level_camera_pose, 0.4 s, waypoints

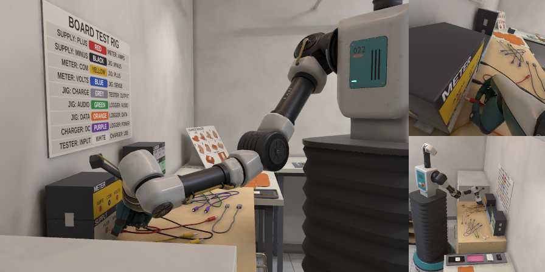R -205 297 795, -41 91 6, 15 0 99, 0, tips 19 35 106, 19 55 108, 7 45 63, -10 43 56, -22 41 51. Base. Camera 1198, 0 8 100, 100 1 0
R449574449459591506515500599000t500500500i500500500m500500500r500500500l500500500 B500500500

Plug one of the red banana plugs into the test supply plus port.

R448574449459591506515500599000t500504498i501496497l501499501
